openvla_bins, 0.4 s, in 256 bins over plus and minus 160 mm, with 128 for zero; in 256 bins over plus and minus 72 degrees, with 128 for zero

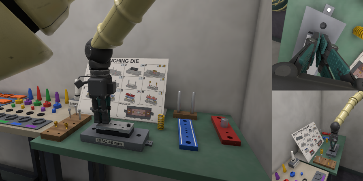R -119 97 594, 0 97 25, 20 -24 95, 5. Base. Camera 1114, 0 -97 -24

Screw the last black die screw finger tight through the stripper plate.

127 129 128 127 213 149 0 128 128 128
